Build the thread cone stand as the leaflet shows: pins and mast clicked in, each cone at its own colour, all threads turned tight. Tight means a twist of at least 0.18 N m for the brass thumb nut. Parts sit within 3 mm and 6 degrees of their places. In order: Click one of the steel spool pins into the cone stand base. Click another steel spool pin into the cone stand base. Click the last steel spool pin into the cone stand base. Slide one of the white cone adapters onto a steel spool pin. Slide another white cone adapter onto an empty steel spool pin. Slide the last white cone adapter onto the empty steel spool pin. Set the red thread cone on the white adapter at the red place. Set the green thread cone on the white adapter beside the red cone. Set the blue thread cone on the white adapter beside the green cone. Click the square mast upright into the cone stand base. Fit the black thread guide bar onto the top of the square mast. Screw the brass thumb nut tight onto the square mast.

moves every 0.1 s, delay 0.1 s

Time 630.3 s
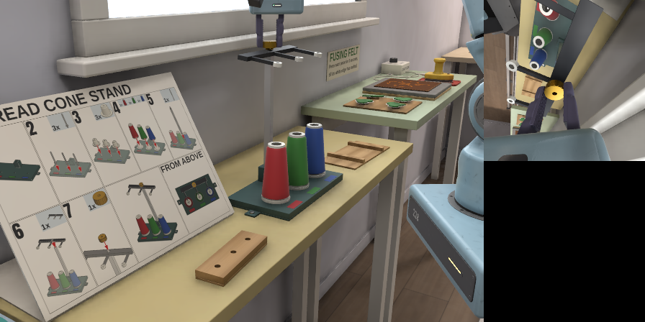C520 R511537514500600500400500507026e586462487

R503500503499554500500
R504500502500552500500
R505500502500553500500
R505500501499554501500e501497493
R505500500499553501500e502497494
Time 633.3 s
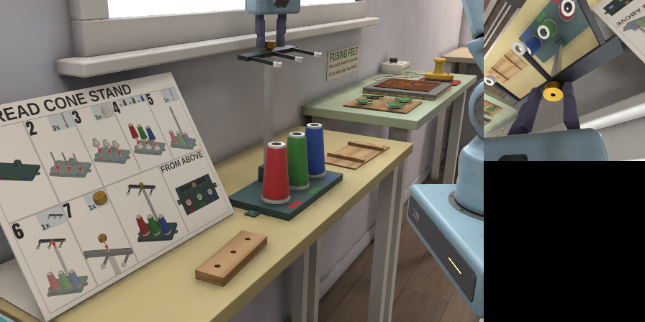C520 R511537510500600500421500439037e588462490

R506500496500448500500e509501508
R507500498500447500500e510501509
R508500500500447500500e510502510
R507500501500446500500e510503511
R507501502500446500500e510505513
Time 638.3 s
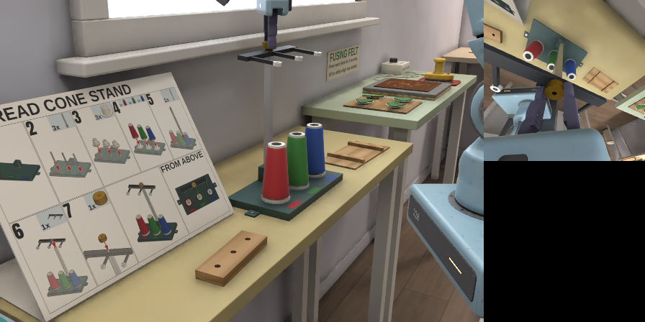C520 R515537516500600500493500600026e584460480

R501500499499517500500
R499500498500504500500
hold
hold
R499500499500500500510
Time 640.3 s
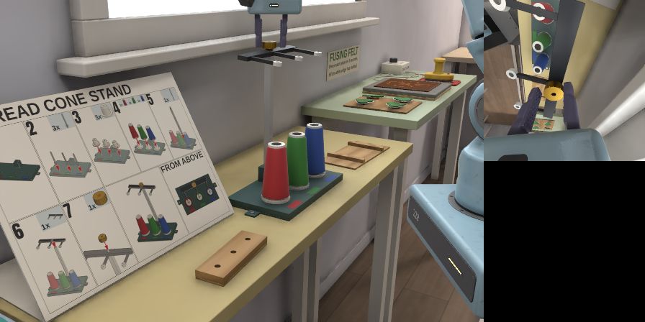C520 R511537513499600500400499502037e585462487

R502501493501447500500e506501506
R504500494501446500500e507501506
R505500495500447500500e508500506
R506500495500448500500e508500507
R506500497500448500500e509501508
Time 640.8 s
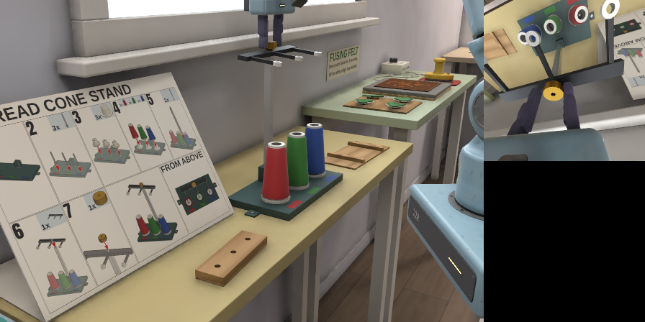C520 R512537510499600500446499416037e589463491

R507500499500448500500e509502509
R507500500500446500500e510503511
R507500501501448500500e510504512
R507501502501448500500e510505513
R506500504500447500500e509506515
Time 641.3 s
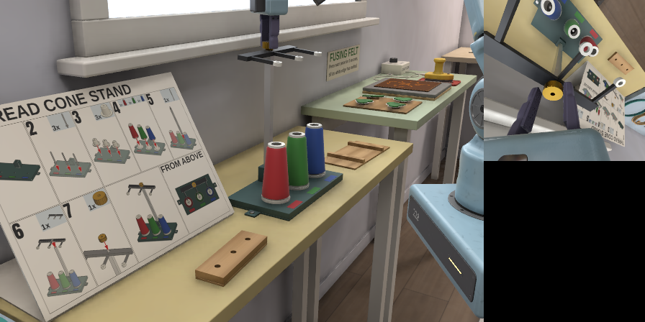C520 R516537509499600500533500406037e594464496

R505500505500447500500e508508517
R504501506500448500500e507509519
R503501506500449500500e506510519
R502500507500448500500e504511519
R500500507500448500500e503512518
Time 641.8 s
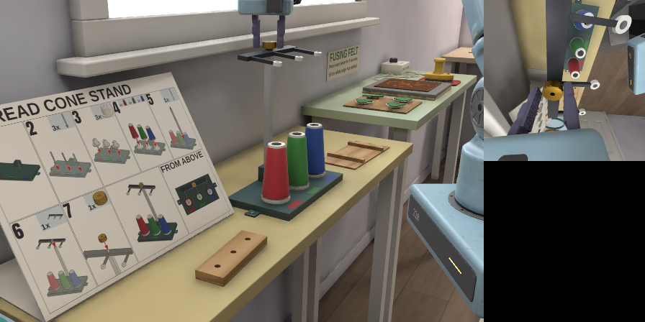C520 R519537512499600500599501486037e599468506

R499500507500450500497e501512517
R496500505500454500497e498511516
R495500503500461500464e496510513
R496500501500475499500
hold
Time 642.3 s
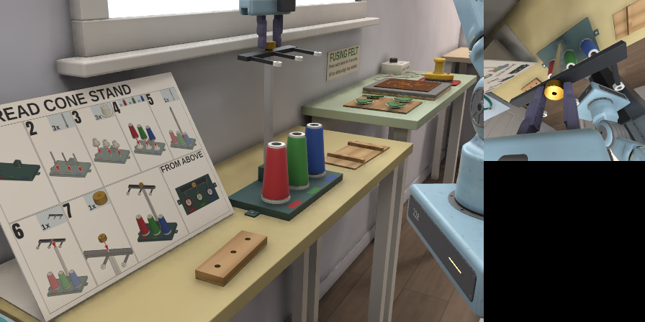C520 R517537515499600500577501564027e599474515

R499500500500499500500
R499500500500502501500
R500500498500515500500
R501500497500531500500
R501500495500543500500e501491488
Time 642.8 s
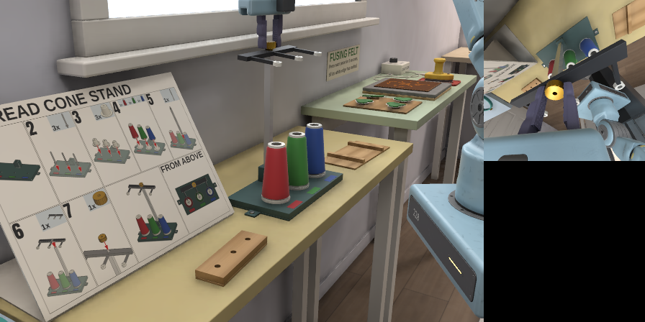C520 R517537515500600500584500555026e598474514

R501500495500549500500e500490486
R500500494500551500500e499489483
R499500494500552500500e497489482
R498500495500552500500e496489482
R497500495501552500500e494490482
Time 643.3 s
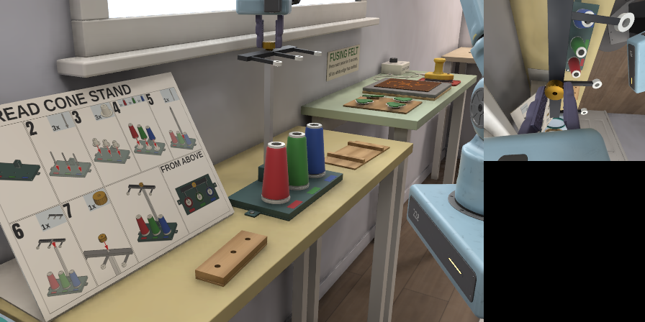C520 R518537512500600499597500474026e598469506

R496500496501552500500
R496500497500553500500
R495500498500552500500
R495500498500553500500e491495487
R495500499500553500500e492497490
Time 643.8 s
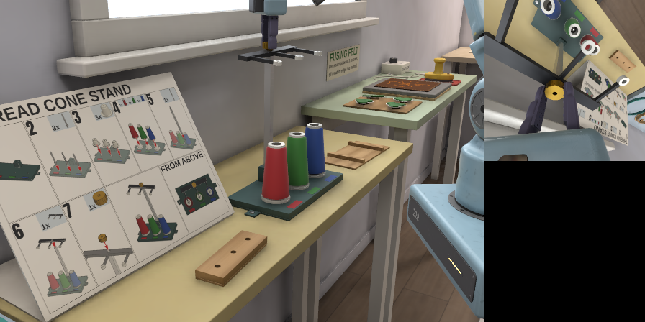C520 R515537510499600500521500402026e594464496

R495500501500553500500e491497490
R495500501500553500500e491498490
R496500502500554500500e492498491
R497500503499553500500
R498500504499553500500
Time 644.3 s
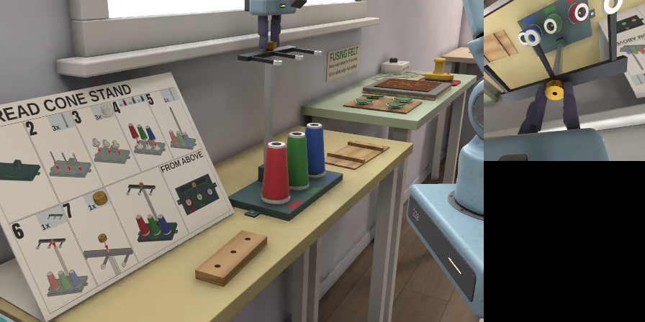C520 R512537511499600500427499431026e589463491

R498500504499552500500
R499500504499554500500
R501500504499553500500e497499495
R502500504499554500500e498499496
R502500504499552500500e498499494
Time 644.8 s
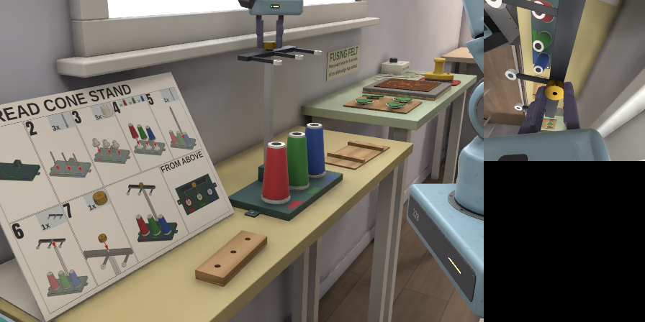C520 R511537514500600501403500525026e586462487

R503500503499552501500e498498493
R504500502499552501500
R505500502499554501500
R505500501499553500500
R505500500499550500500
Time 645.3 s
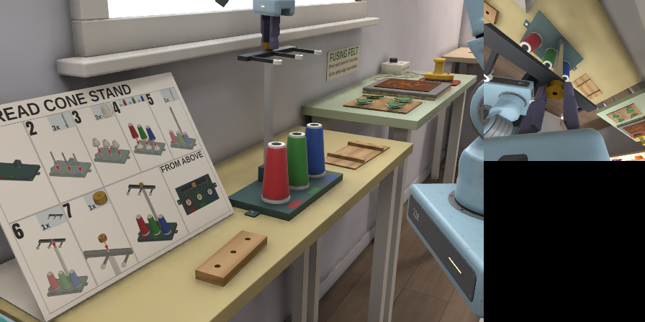C520 R514537516500600500469500595026e584461483

R504500499499544500500e502498494
R503500498499532500500e502499497
R501500499499514500500
hold
R499500499499500500500
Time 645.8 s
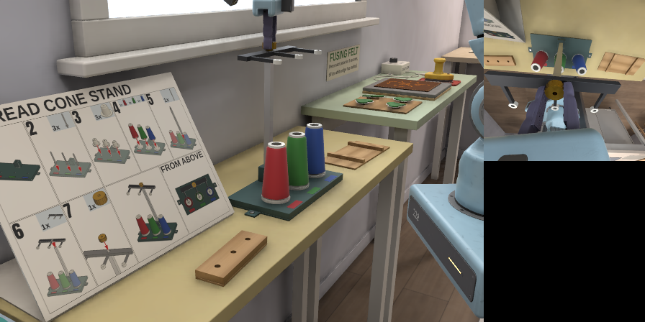C520 R516537516500600500526500597026e584460479

hold
hold
R499500499499500500511
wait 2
R499500499500499500500
R498499500500490500500
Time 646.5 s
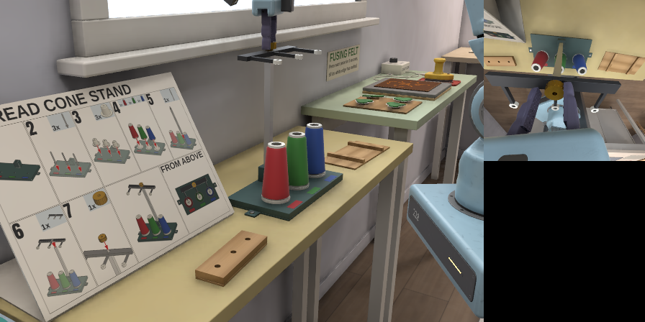C520 R516537516500600500527500596037e584460480

R497499501500474500500
R495499502500460500500
R493500500500451500500
R493500498500448500500e501504512
R494500497500448500500
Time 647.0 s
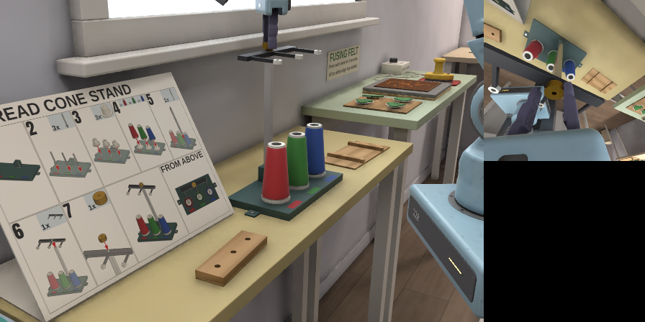C520 R513537517499600500472500596037e584461482

R495500497500448500500
R495500494500447500500
R497500493500447500500
R498501493500447500500e504501509
R500501493501447500500e505502509
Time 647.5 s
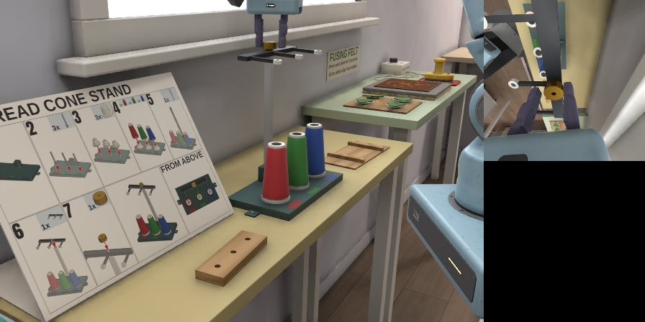C520 R511537514499600500404499528037e585462486

R501500493501448500500e506501507
R503500492500448500500
R504500494500447500500
R505500495500447500500
R506500496500447500500e509502509
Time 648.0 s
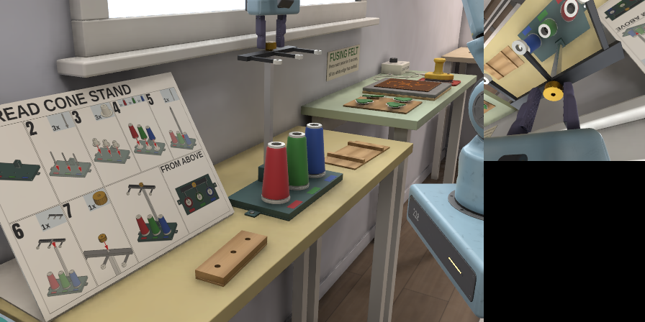C520 R512537510499600500425499434037e588462490

R507501498501447500500e510503511
R507500499501448500500e510502510
R507500499500447500500e509503510
R507501501500446500500e510504513
R507500504500447500500e509505515
